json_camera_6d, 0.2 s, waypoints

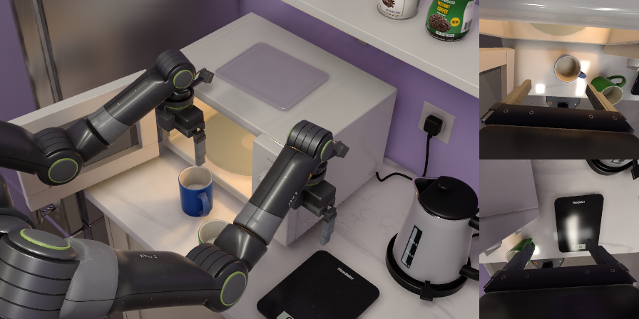R 122 123 1346, -1 73 68, 71 49 -51, 110. L -126 -30 1506, 1 71 70, 69 50 -52, 110. Camera 1199, 1 -73 -69
{"right": {"position": [0.122, 0.123, 1.346], "rotation": [0.705, -0.480, 0.522, 0.709, 0.488, -0.509], "gripper": 0.110}, "left": {"position": [-0.126, -0.030, 1.506], "rotation": [0.725, -0.487, 0.487, 0.689, 0.503, -0.522], "gripper": 0.110}}

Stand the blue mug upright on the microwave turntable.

{"right": {"position": [0.122, 0.122, 1.346], "rotation": [0.705, -0.481, 0.521, 0.709, 0.487, -0.510], "gripper": 0.110}, "left": {"position": [-0.135, -0.031, 1.504], "rotation": [0.779, -0.501, 0.378, 0.623, 0.549, -0.556], "gripper": 0.110}}
